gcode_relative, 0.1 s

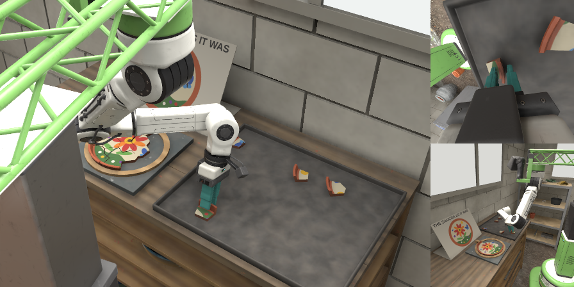R 499 -39 882, -30 5 -95, 94 -17 -30, 22. Base. Camera -504 -438 1970, 72 27 -63, 36 -93 1

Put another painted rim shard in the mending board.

G91 G1 X0.0 Y0.0 Z0.0 A0.0 B0.0 C0.0 S2.3
